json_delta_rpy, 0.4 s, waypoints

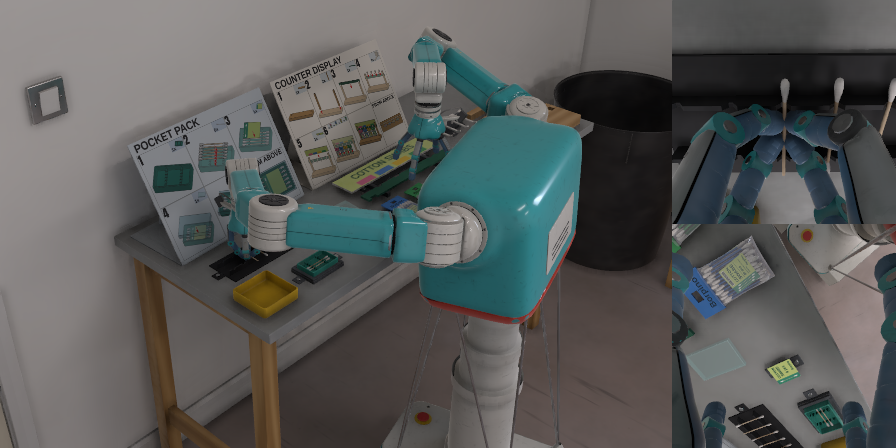R 242 -110 990, 0 0 -100, 0 100 0, 126, tips 0 -73 123, 72 0 123, 0 72 123, -72 0 123. L 549 198 818, 1 0 -100, 50 -87 1, 6, tips 0 10 123, 9 0 123, 0 -9 123, -10 0 123. Base. Camera -425 1617 2000, 39 -75 -54, -89 -46 0

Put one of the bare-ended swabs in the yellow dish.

{"left": {"position": {"x": -3.3, "y": 3.1, "z": 19.3}, "grip": 0.02, "thumb": {"thumb_x": 0.0, "thumb_y": -1.4, "thumb_z": -0.6}, "index": {"index_x": -2.4, "index_y": 0.0, "index_z": -0.9}, "middle": {"middle_x": 0.0, "middle_y": 2.1, "middle_z": -0.9}, "ring": {"ring_x": 2.2, "ring_y": 0.0, "ring_z": -0.9}}}
